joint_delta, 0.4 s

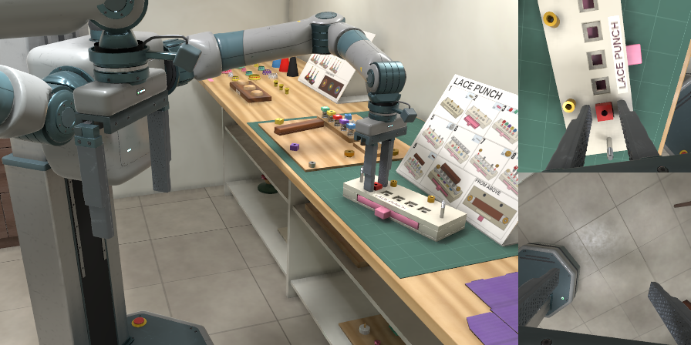R joints -1 116 21 119 -58 93 -145, 400 -451 1072, 0 0 -100, 0 -100 0, 128. L joints 101 40 -105 99 -83 81 25, 621 224 853, 0 0 -100, -55 -84 0, 38. Torso joints 587. Base. Camera 774 -987 1382, -32 86 -39, 94 35 0

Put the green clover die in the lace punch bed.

R501500500501500500501500 L541525522500535550446500 B500500500
